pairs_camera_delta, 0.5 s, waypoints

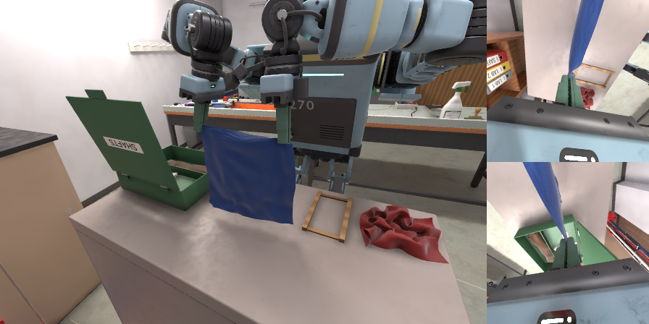R -111 -90 559, -20 86 47, -48 33 -81, 2. L 85 -52 461, 7 94 34, 49 -33 81, 3. Base. Camera 420, -5 -90 -44

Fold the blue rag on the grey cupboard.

R: position x=-3 y=-6 z=-6 | L: position x=-3 y=-5 z=-7 grip=+3 | base forward=+0 left=+0 turn_left=+0.0
